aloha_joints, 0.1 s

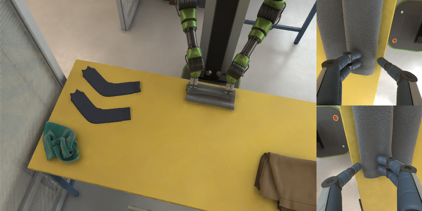R joints -21 -2 76 11 -104 20, 365 -99 831, 14 0 -99, 99 0 14, 34, tips 0 -26 145, 12 25 147, -12 25 147. L joints -21 -2 76 11 -104 21, 361 98 832, 14 0 -99, -99 0 -14, 34, tips 0 27 145, 12 -25 147, -12 -25 147. Torso joints 829. Base. Camera 1325 -36 2328, -45 -14 -88, -23 97 -3
[-0.369, -0.040, 1.330, 0.194, -1.810, 0.362, 0.27, 0.000, 0.027, 0.145, 0.012, -0.025, 0.147, -0.012, -0.025, 0.147, -0.359, -0.032, 1.319, 0.194, -1.806, 0.355, 0.27, 0.000, -0.026, 0.145, 0.012, 0.025, 0.147, -0.012, 0.025, 0.147, 0.829, 0.000, 0.000, 0.000]

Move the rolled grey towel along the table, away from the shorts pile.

[-0.377, -0.060, 1.349, 0.198, -1.805, 0.369, 0.27, 0.000, 0.027, 0.145, 0.012, -0.026, 0.147, -0.012, -0.025, 0.146, -0.367, -0.053, 1.341, 0.198, -1.806, 0.363, 0.27, 0.000, -0.026, 0.146, 0.012, 0.025, 0.147, -0.012, 0.025, 0.147, 0.829, 0.000, 0.000, 0.000]
